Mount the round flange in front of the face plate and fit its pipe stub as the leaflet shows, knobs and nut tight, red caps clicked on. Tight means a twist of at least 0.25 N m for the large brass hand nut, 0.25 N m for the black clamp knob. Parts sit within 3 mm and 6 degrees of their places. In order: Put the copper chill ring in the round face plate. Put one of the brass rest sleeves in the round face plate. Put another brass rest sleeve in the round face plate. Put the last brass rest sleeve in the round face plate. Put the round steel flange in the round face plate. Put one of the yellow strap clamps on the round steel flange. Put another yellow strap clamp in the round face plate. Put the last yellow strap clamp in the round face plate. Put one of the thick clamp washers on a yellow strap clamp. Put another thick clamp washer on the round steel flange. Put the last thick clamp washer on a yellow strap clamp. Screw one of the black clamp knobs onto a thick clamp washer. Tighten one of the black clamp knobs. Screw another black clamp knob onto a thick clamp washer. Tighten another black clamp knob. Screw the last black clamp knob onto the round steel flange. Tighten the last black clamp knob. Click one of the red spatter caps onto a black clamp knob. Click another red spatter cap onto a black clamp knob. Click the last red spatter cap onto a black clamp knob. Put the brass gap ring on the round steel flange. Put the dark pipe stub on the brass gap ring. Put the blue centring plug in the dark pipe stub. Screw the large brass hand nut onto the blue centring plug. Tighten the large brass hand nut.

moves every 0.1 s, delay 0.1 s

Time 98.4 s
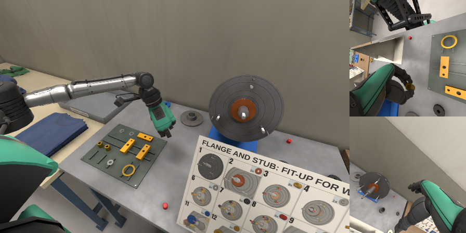C540 R584492317500600500543500591096t515488623i521606624m504606625r487607622l472604602e606497236 L491606357515587547459462583013t516468624i523440625m505440625r490457555l478458551e408545312 E526539

L549481494517498491500
L549481487516499491500e513500509
L547482482516500491500
L545482479516500491500
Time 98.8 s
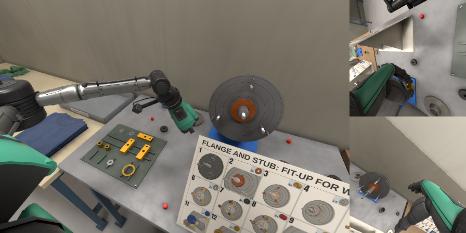C540 R584492316500600500543500590096t515488623i521606624m504606625r487607622l472604602e606497236 L512598356523571567450450571013t516468624i523440625m505440625r490457555l478458551e413546315 E526539

L543483478515500492500
L536487481512500493500
L527491486509501494500t501476491
L517495495505501497500
